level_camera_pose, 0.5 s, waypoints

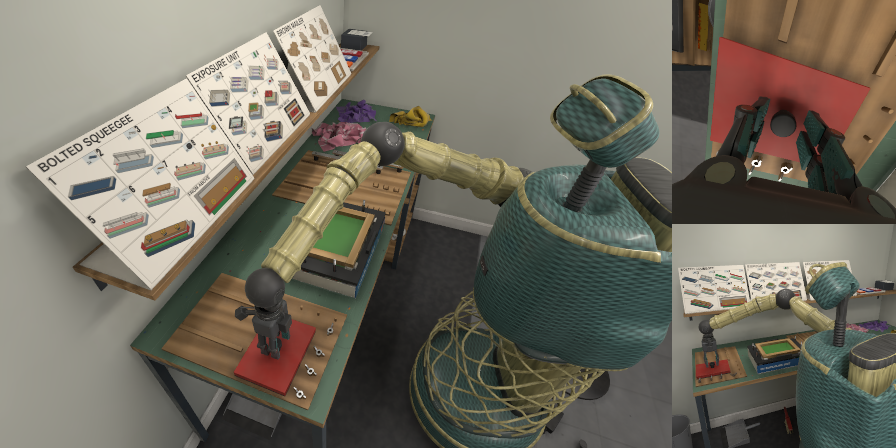R -143 872 491, 0 100 0, 35 0 94, 48. Camera 937, 1 68 74, 100 -2 0
R464718373500600500535500594048

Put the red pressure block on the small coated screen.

R464721373500600499535501594048
